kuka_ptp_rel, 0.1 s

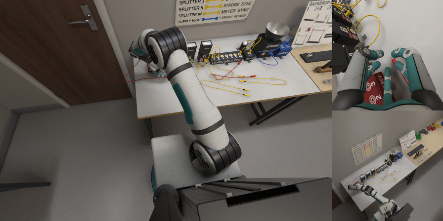R joints -21 55 76 -40 74 -45, 650 64 825, -4 -68 -74, 4 73 -68, 39, tips 0 -28 147, 26 -8 146, 16 22 146, -16 23 146, -26 -8 146. Torso joints 614. Base. Camera 5 178 1539, 44 -8 -90, -17 -99 0

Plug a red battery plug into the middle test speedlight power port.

PTP_REL {A1 0.94, A2 -1.37, A3 1.03, A4 2.29, A5 -1.91, A6 -2.09}
GRIP(38.0)
SET_thumb({thumb_x 0.0, thumb_y 1.8, thumb_z 0.1})
SET_index({index_x -1.3, index_y -0.3, index_z 0.1})
SET_ring({ring_x 1.3, ring_y -0.4, ring_z -0.2})
SET_little({little_x 1.2, little_y -0.1, little_z 0.6})
